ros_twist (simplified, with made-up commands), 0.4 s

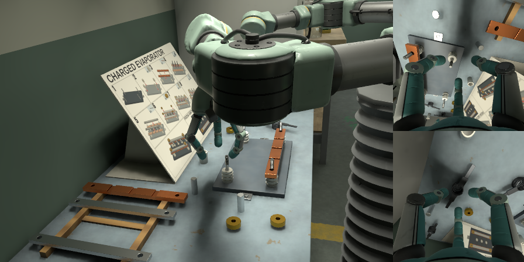R 580 -158 909, 0 0 -100, -28 96 0, 45, tips 0 -30 146, 26 15 147, -26 15 146. L 446 306 950, -1 -2 -100, 51 86 -2, 57, tips 0 36 146, 32 -18 146, -32 -18 146. Base. Camera 76 886 1289, 54 -74 -39, -82 -56 -8

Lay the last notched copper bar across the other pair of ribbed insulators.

right_twist: {linear: {x: 0.000, y: 0.001, z: 0.000}, angular: {x: 0.00, y: 0.00, z: 0.00}}
right_gripper: {position: 0.045}
right_thumb: {thumb_x: 0.000, thumb_y: 0.000, thumb_z: 0.000}
right_index: {index_x: 0.000, index_y: 0.000, index_z: 0.000}
right_middle: {middle_x: 0.000, middle_y: 0.000, middle_z: 0.000}
left_twist: {linear: {x: 0.084, y: 0.127, z: 0.000}, angular: {x: 0.01, y: -0.01, z: 0.70}}
left_gripper: {position: 0.057}
left_thumb: {thumb_x: 0.000, thumb_y: 0.000, thumb_z: 0.000}
left_index: {index_x: 0.000, index_y: 0.000, index_z: 0.000}
left_middle: {middle_x: 0.000, middle_y: 0.000, middle_z: 0.000}
cmd_vel: {linear: {x: 0.000, y: 0.000}, angular: {z: 0.000}}
